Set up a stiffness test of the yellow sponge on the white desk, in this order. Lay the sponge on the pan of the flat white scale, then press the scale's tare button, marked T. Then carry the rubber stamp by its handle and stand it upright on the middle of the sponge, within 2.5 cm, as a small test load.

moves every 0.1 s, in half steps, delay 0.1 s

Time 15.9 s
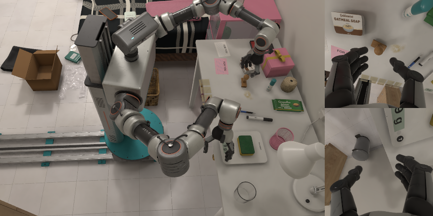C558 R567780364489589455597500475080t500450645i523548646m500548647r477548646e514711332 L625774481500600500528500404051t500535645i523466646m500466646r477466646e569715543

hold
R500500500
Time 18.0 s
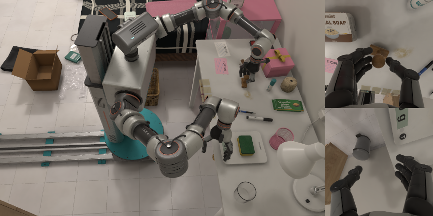C558 R566779364488589455597500474080t500450645i523548646m500548647r477548646e513710331 L625790481500600500519500402030t500525644i523477646m500477646r477477646e572721544

Lt500501501i500499501m500500501r500499501
Lt500495499i500500501m500510497r500500501
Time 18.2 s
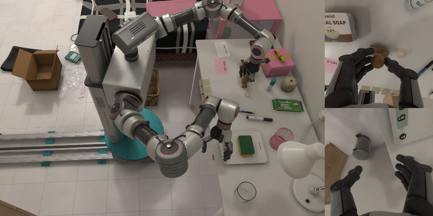C558 R566779364488589455597500474080t500450645i523548646m500548647r477548646e513710331 L625790481500600500519500402023t500517642i523484644m500477646r477484644e572721544

L500502500t500489496i500502500m500520494r500502500
L500490500m500517495
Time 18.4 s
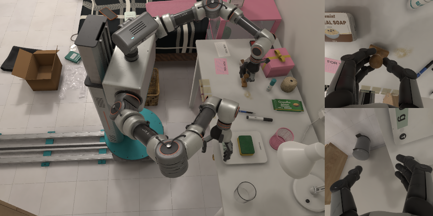C558 R566779364488589455597500474080t500450645i523548646m500548647r477548646e513710331 L625790481500600500519500402025t500518643i523483645m500475647r477483645e572721544

L499468498t500487495i500506498r500506498
L498448492t500492498i500501500m500513497r500501500
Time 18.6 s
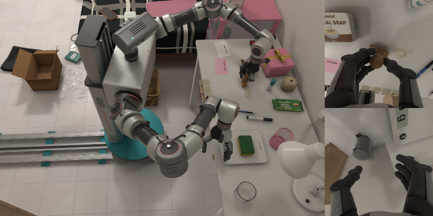C558 R566779364488589455597500474080t500450645i523548646m500548647r477548646e513710331 L625789481500600500519500402022t500516642i523487644m500476647r477487644e571721544

L497436482t500498500i500498501m500511497r500498501
L497440476t500500501i500496502m500510498r500496502
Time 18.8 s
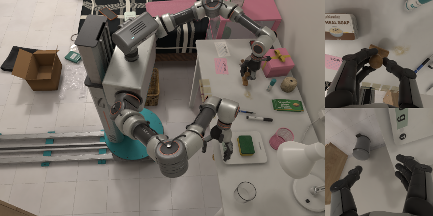C558 R566779364488589455597500474080t500450645i523548646m500548647r477548646e513710331 L625784480500600500519500402022t500515642i523489644m500475647r477489644e571719543

L496454472t500501501i500495502m500509498r500495502
L497470478t500502501m500508498
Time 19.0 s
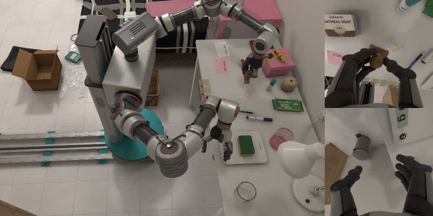C558 R566779364488589455597500474080t500450645i523548646m500548647r477548646e513710331 L625777478500600500519500402024t500517643i523487645m500476647r477487645e570716540

L499488490i500496501r500496501
Lt500501501m500505499
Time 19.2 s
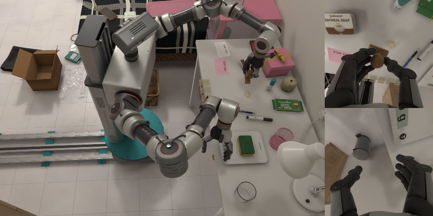C558 R566779364488589455597500474080t500450645i523548646m500548647r477548646e513710331 L624773475500600500519500402024t500519644i523485646m500477647r477485646e570715538

hold
L500500500
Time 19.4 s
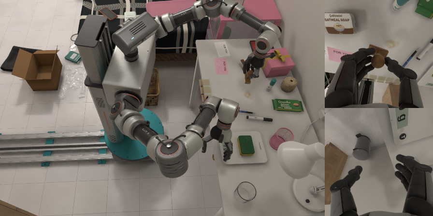C558 R566779364488589455597500474080t500450645i523548646m500548647r477548646e513710331 L624773475500600500519500402025t500521645i523483646m500478647r477483646e570715538

Lt500499499i500499500m500503499r500499500 B500499496
B500499485
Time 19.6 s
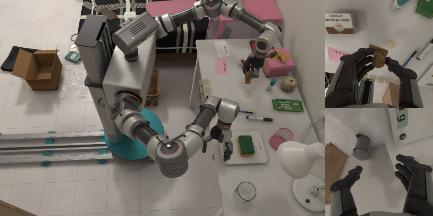C558 R566779364488589455597500474080t500450645i523548646m500548647r477548646e513710331 L624773475500600500519500402026t500522646i523482646m500479647r477482646e570715538

Lr500499500 B500501470
Li500499500 B500501455
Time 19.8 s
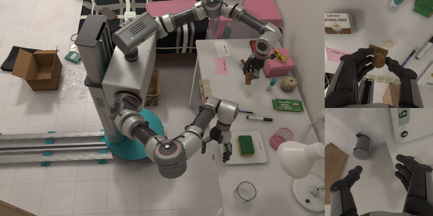C558 R564779362487588455596500473080t500450645i523548646m500548647r477548646e510710330 L625773471500600500517500401026t500522645i523482646m500479647r477482646e571715535

B500500444
Lt500497499i500501500 B500500436
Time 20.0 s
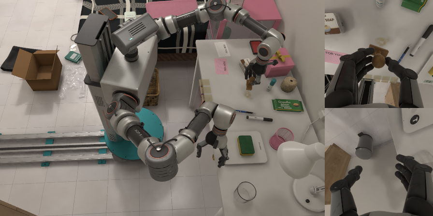C558 R557779355484588456594500466080t500450645i523548646m500548647r477548646e501710327 L625773461500600500511500401026t500522645i523481646m500479647r477481646e576715528

Lt500495499m500504499r500501500 B500499432
Lt500494499i500502500r500502500 B500500432
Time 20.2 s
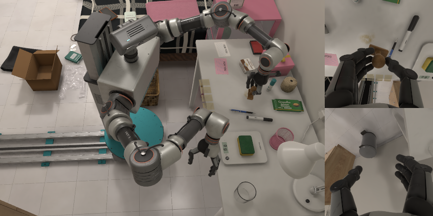C558 R546779346480589458590500457080t500450645i523548646m500548647r477548646e487710323 L623773444500600500501500400026t500522645i523481646m500479647r477481646e581715516

B500501437
Lt500497499r500501500 B500500445
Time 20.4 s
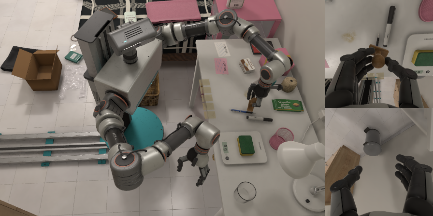C558 R532779337476589461585500448080t500450645i523548646m500548647r477548646e472710321 L620773426500600500490500400025t500521645i523482646m500478647r477482646e586715502

Lt500499499i500499500m500504499r500499500 B500499457
B500499471
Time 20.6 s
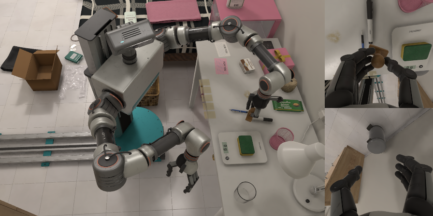C558 R521779331473589463580500441080t500450645i523548646m500548647r477548646e459710320 L616773412500600500481500402024t500520645i523483646m500478647r477483646e588715491

Lt500499500m500503499 B500500487
Lt500499500i500499500r500499500
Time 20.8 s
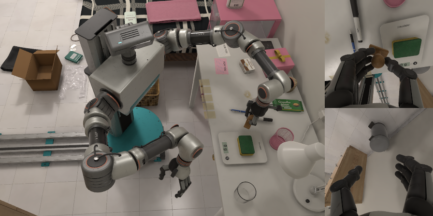C558 R514779327471589464577500437080t500450645i523548646m500548647r477548646e452710320 L613773404500600500477500403025t500521644i523482646m500478647r477482646e589715484

hold
Lt500499500
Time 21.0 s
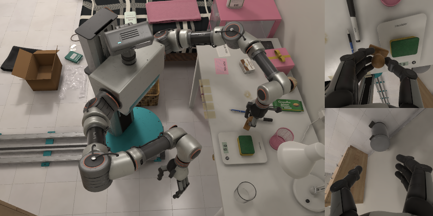C558 R513779327470589464577500436080t500450645i523548646m500548647r477548646e451710320 L613773404500600500476500403025t500521645i523482646m500478647r477482646e590715484

hold
Li500499500
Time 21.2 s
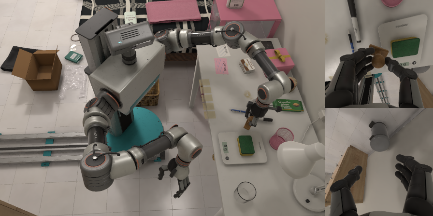C558 R514779328470589464577500436080t500450645i523548646m500548647r477548646e452710320 L613773404500600500476500403025t500521645i523482646m500478647r477481646e590715484

Lt500499500
Lm500502500
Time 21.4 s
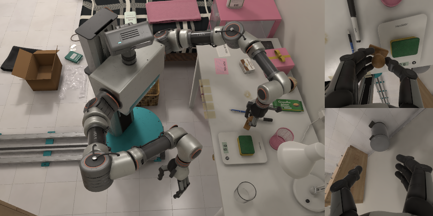C558 R513779327470589464577500436080t500450645i523548646m500548647r477548646e452710320 L613773404500600500476500403026t500522645i523481646m500478647r477481646e590715484

hold
Lr500499500
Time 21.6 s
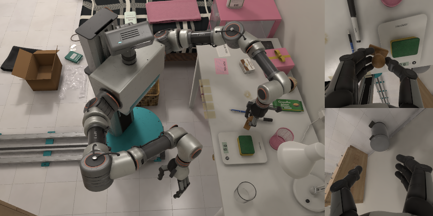C558 R514779327470589464577500436080t500450645i523548646m500548647r477548646e452710320 L613773404500600500476500403026t500522645i523481646m500478647r477481646e590715484

L499500498
L496494474500492500500
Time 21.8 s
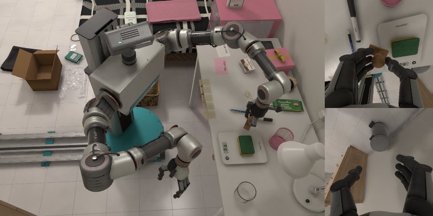C558 R513779327470589464577500436080t500450645i523548646m500548647r477548646e452710320 L613773404500600500476500403026t500522645i523481646m500478647r477481646e590715484

L491486444500480500500
L485482419500472500500
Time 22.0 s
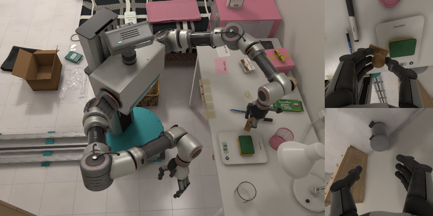C558 R514779328470588464577500436080t500450645i523548646m500548647r477548646e452710320 L612772400500600500481500402026t500522645i523481646m500478647r477481646e589715481

L484484407499468498500
L486504421499472498500
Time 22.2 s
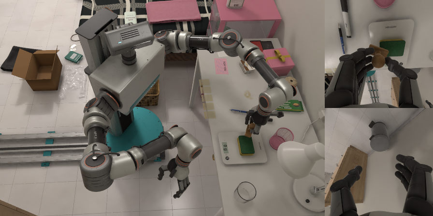C558 R513779327470588464577500436080t500450645i523548646m500548647r477548646e452710320 L611770390499600500492500400026t500522645i523481646m500478647r477481646e586716472

L489528445499480498500
L496538472500490500500
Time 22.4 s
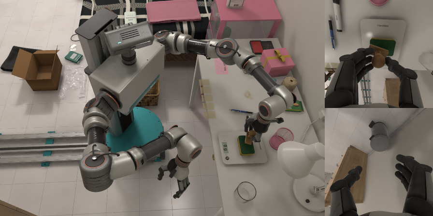C558 R513779327470589464577500436080t500450645i523548646m500548647r477548646e452710320 L609771382500600500502500400026t500522645i523481646m500478647r477481646e581719462

L499536490
L501522497
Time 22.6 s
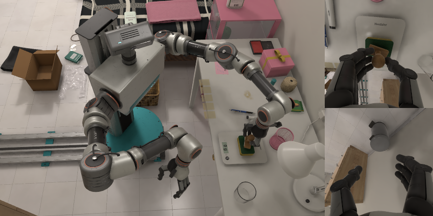C558 R514779327470589464577500436080t500450645i523548646m500548647r477548646e452710320 L609776380499600500505500400026t500522645i523481646m500478647r477481646e580722458

L500508500499500498500
hold
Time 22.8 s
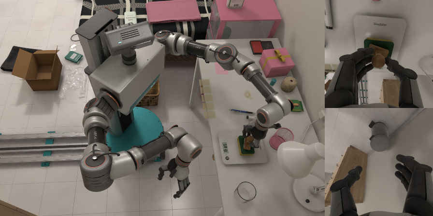C558 R514779327470589464577500436080t500450645i523548646m500548647r477548646e452710320 L609778380500600500505500400026t500522645i523481646m500478647r477481646e580724458

hold
hold
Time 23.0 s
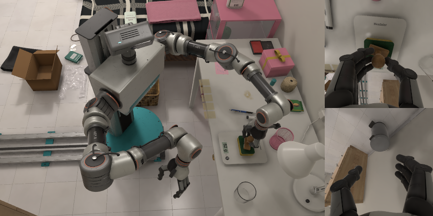C558 R513779327470589464577500436080t500450645i523548646m500548647r477548646e452710320 L609778380500600500505500400026t500522645i523481646m500478647r477481646e580723458

Lt500499500m500501500
Lt500501500m500499500
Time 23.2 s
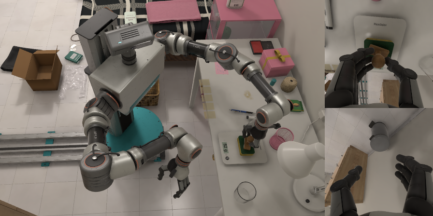C558 R513779327470589464577500436080t500450645i523548646m500548647r477548646e452710320 L609778380500600500505500400026t500522645i523481646m500478647r477481646e580723458

Li500499500r500499500
Lt500503500i500497500m500498500r500497500
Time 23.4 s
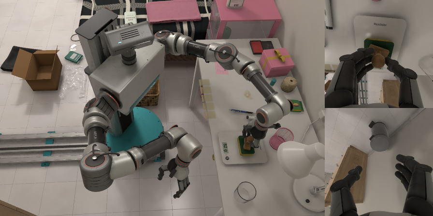C558 R513779327470589464577500436080t500450645i523548646m500548647r477548646e452710320 L609778380500600500505500400027t500522645i523481646m500478647r477481646e581723458

Lt500503500i500496500m500497500r500496500
Lt500506500i500495500m500495500r500495500
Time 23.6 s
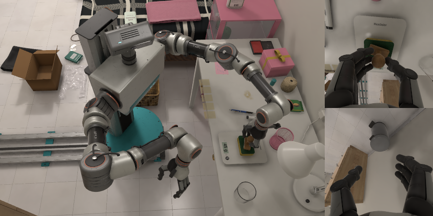C558 R513779327470589464577500436080t500450645i523548646m500548647r477548646e452710320 L609778380500600500505500400029t500523645i523479646m500477647r477479646e581723458

Lt500510499i500490500m500491499r500490500
Lt500512499i500488500m500490499r500488500
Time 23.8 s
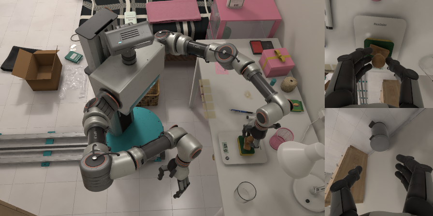C558 R513779327470589464577500436080t500450645i523548646m500548647r477548646e452710320 L609778380500600500505500400034t500526645i523476646m500474647r477476646e581723458

hold
Lt500506500
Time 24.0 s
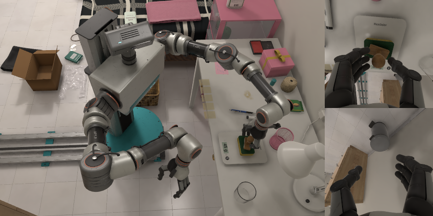C558 R513779327470589464577500436080t500450645i523548646m500548647r477548646e452710320 L609778380500600500505500400047t500532645i523469646m500468647r477469646e581723458

Lm500498500
L500498500
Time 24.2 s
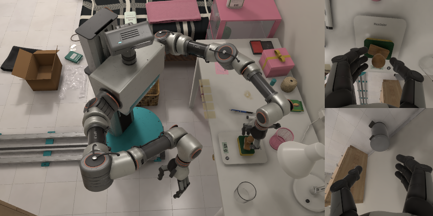C558 R513779327470589464577500436080t500450645i523548646m500548647r477548646e452710320 L609778380500600500505500400052t500536645i523466646m500466646r477466646e581723458

L500476500
L501448502
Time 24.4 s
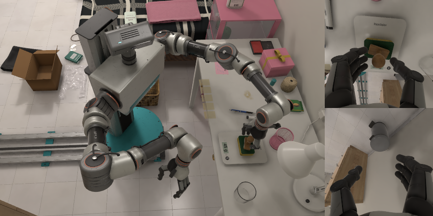C558 R514779327470589464577500436080t500450645i523548646m500548647r477548646e452710320 L609777380500600500505500400053t500536645i523466646m500465646r477465646e580723458

L495430516
L486426538
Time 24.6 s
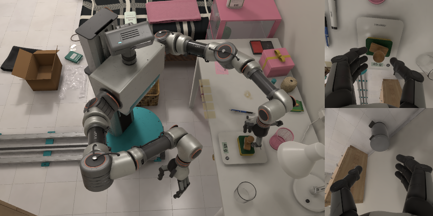C558 R514779327470589464577500436080t500450645i523548646m500548647r477548646e452710320 L609770380500600500505500400053t500536645i523465646m500465646r477465646e579721458

L481440562
L475464583e524442597
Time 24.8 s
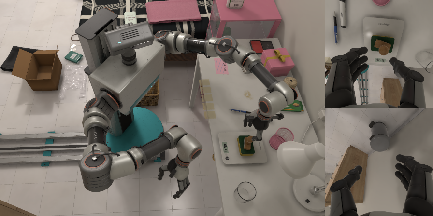C558 R513779327470589464577500436080t500450645i523548646m500548647r477548646e452710320 L607762385501600500505500400053t500536645i523465646m500465646r477465646e580716462

L473480588
L474484585
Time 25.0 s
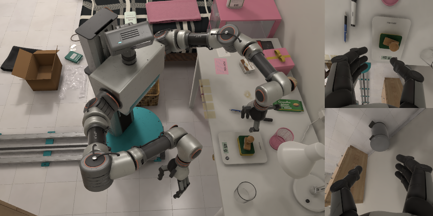C558 R514779327470589464577500436080t500450645i523548646m500548647r477548646e452710320 L604759395501600500505500400053t500536645i523465646m500465646r477465646e582709473

L478486572
L483490553
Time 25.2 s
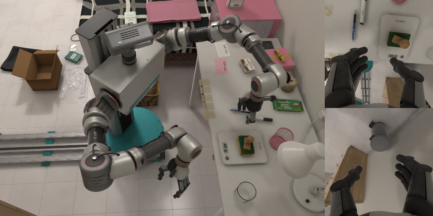C558 R513779327470589464577500436080t500450645i523548646m500548647r477548646e452710320 L601757404501600499505499400053t500536645i523465646m500465646r477465646e584705484

L489496531
hold
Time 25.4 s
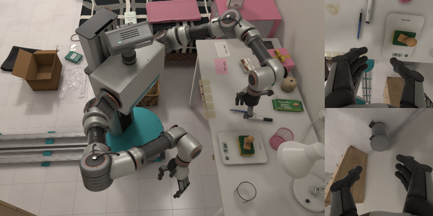C558 R513779328470589464577500436080t500450645i523548646m500548647r477548646e452710320 L600756409501600499505499400053t500536645i523465646m500465646r477465646e585704490

hold
hold
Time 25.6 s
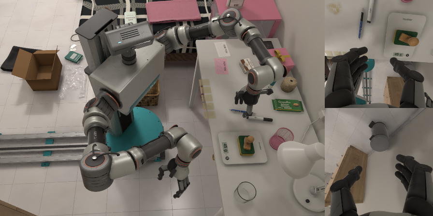C558 R513779327470589464577500436080t500450645i523548646m500548647r477548646e452710320 L599756409501600500505500400053t500536645i523465646m500465646r477465646e586703492

L501500502
L501500502
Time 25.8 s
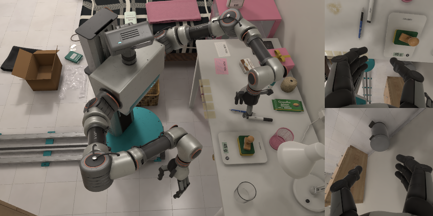C558 R513779327470589464577500436080t500450645i523548646m500548647r477548646e452710320 L599756409500600500505500400053t500536645i523465646m500465646r477465646e586704491

hold
hold
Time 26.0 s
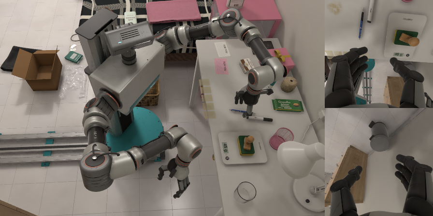C558 R513779328470589464577500436080t500450645i523548646m500548647r477548646e452710320 L599756410500600500505500400053t500536645i523465646m500465646r477465646e586704492

hold
hold
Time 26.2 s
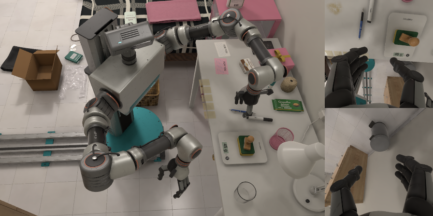C558 R513779327470589464577500436080t500450645i523548646m500548647r477548646e452710320 L599756410500600500505500400053t500536645i523465646m500465646r477465646e586704492

hold
hold
